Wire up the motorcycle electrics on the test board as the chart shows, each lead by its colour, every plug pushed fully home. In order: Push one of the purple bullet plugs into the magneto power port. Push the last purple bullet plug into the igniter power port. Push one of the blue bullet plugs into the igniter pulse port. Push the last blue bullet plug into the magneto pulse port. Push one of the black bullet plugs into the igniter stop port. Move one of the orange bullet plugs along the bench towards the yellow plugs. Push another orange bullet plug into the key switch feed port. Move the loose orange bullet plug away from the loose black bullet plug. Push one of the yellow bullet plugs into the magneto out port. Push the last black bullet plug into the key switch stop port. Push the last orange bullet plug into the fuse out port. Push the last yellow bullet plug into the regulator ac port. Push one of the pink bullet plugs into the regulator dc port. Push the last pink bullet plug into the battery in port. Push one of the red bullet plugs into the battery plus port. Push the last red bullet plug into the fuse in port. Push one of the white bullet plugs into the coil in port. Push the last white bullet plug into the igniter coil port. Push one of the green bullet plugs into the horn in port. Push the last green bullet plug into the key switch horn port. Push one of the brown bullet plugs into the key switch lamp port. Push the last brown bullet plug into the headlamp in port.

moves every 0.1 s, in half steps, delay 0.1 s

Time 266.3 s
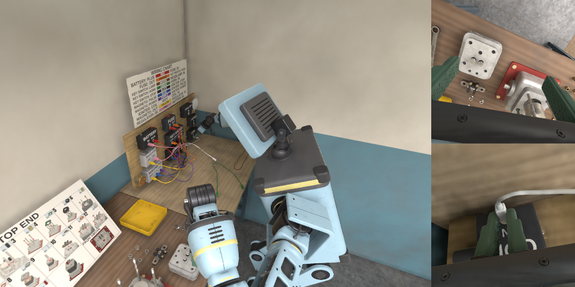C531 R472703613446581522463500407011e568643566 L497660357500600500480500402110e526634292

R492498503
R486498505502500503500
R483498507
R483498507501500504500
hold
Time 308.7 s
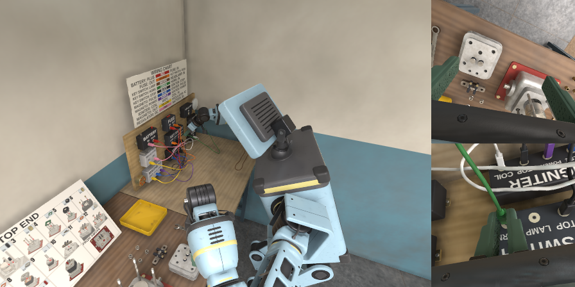C531 R457677573443579523463500407011e566636565 L497660357500600500480500402110e525635292

R492502503
hold
hold
R491502504501500502500
R485502506
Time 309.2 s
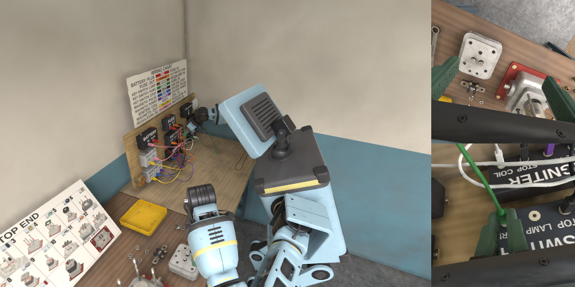C531 R456677573443579523463500407011e565636564 L497660357500600500480500402110e525635292

R478502507
R475502510501500504500
R477502508
R483502507
R483502507
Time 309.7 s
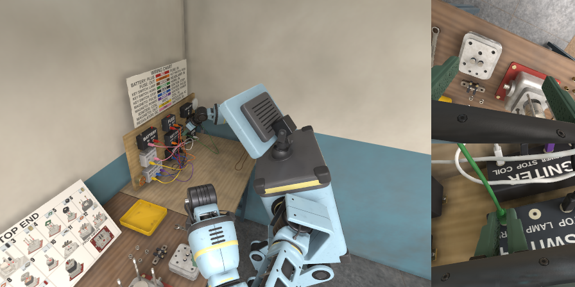C531 R455677574443579522463500407011e563636564 L497660357500600500480500402110e525635292

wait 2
R489502505502500503500
R496502501501500502500
R502502499
R505500497500500500500
R505500497
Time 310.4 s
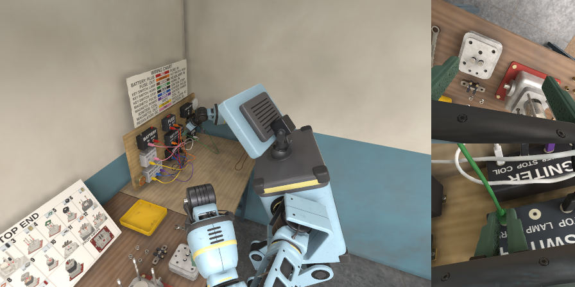C531 R455677574442578523463500407011e564636564 L496660357500600500480500402110e525635292

R505500497499500498515
hold
hold
hold
R500498500499500498500
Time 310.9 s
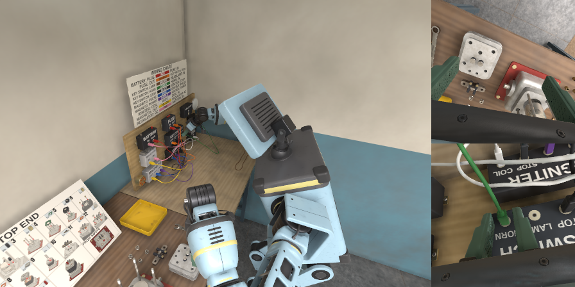C531 R456677573443579523463500407026e564636564 L497660357500600500480500402110e525635292

R506488498497500492500
R511476495495500486500
R513474494494500485500
R513478494492498481500
R512484497491498480500e478478489
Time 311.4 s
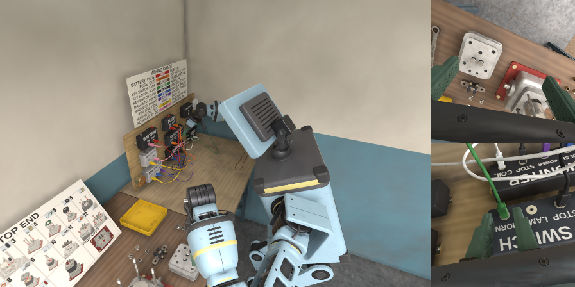C531 R458672572451585520463500407026e562634563 L497660357500600500480500402110e525635292

R509488496494500480503
R508490497496500483500
R505494497497500488500
R503496501
R500498500499500498500
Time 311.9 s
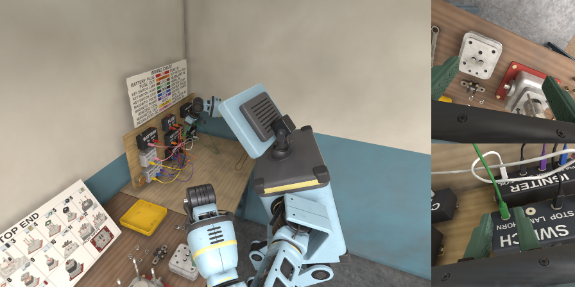C531 R460669571464592514463500407029e557630560 L496660357500600500480500402110e525635292

hold
hold
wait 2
R527504496500506500500
R555508492500510500500
R581510488500514500500
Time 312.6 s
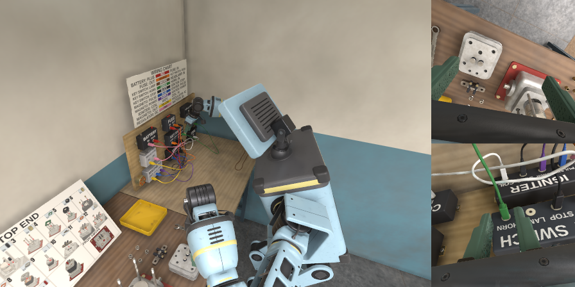C531 R462670571465592515462500408029e558630561 L496660357500600500480500402110e525635292

R599512486500518500500
R607514483501520502500
R610516484501520502500
R611518485500522500500
R611520490500526500500
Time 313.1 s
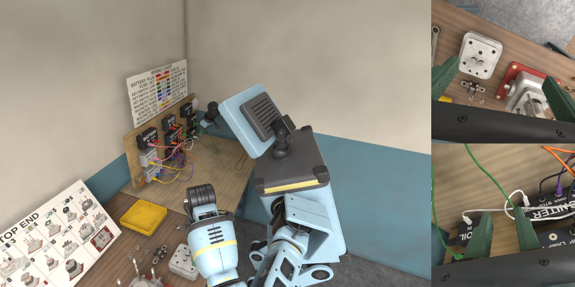C531 R488673567466591522447500415029e582635569 L497660357500600500480500402110e525635292

R611522500500534500500
R610526513501542502500
R599530529503550501500
R588532542504558502500
R580534547504562502500e551518490
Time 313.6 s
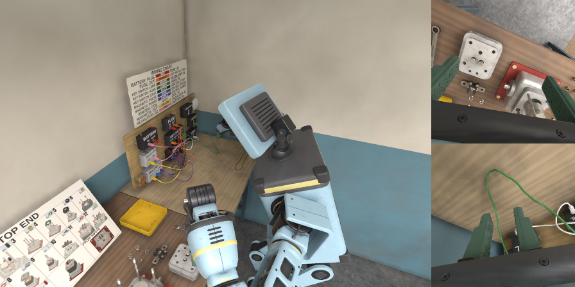C531 R517679569474590534421500439029e606642569 L497660357500600500480500402110e525635292

R575534551504562502500e540520492 Le501492497
R575534551504562499500e535518491
R579534548504562499500
R588542542506562498500
R597546536506560498500
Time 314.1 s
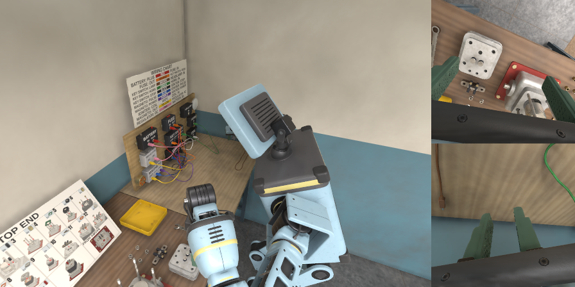C531 R539688582496588547400500493029e618646566 L497660357500600500480500402110e526634292

R597548529504552499500e549514479
R589546522503544498500e549514479
R568536512503534498500e535512484
R546524507502522499500
R522512504502510499500
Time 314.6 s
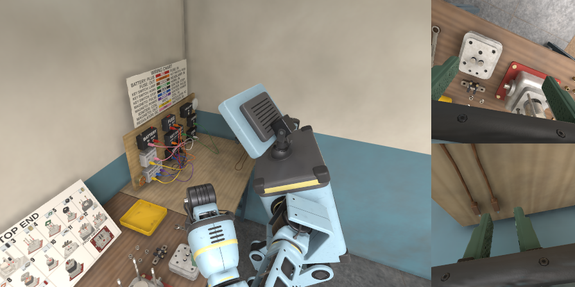C531 R563700589519586547407500538029e630649561 L497660357500600500480500402110e526634292

hold
R499500498500500500500
hold
R501502502500500500497
R507514514506496498500
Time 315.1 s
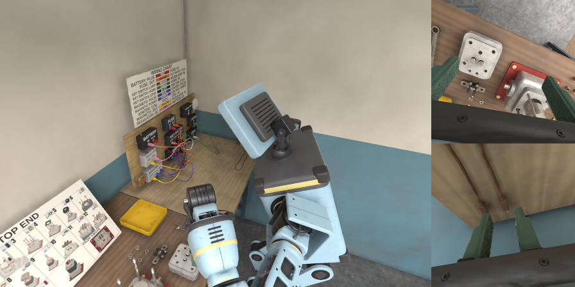C531 R566701589522586547409500542029e632650561 L497660357500600500480500402110e526634292

R513530527513494494497
R516540538519494492500
R514544539519492492500
R511540527512494497500
R506532513506498498500
